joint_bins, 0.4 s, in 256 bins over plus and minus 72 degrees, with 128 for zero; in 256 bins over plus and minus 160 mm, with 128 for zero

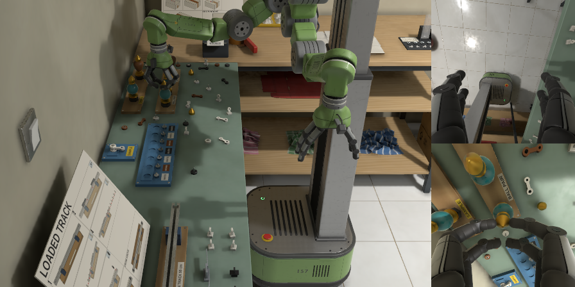R joints -20 20 26 59 130 134 -6, 557 -25 100, -1 0 -100, -91 41 1, 18, tips 18 -17 130, 18 17 131, -18 11 129, -18 -11 130. L joints 94 -31 92 56 111 158 -159, 54 566 209, 0 0 -100, 100 7 0, 126, tips 18 74 147, 18 -74 147, -18 -74 147, -18 74 147. Torso joints 747. Base. Camera 348 1728 1016, 0 -83 -56, -100 0 -1

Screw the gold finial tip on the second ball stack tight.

131 134 117 136 127 129 215 5 128 130 127 128 126 127 128 125 127 128 131 127 128 128 128 128 128 128 128 255 128 128 128 128 128 128 128 128 128 128 128 128 128 128 128 128
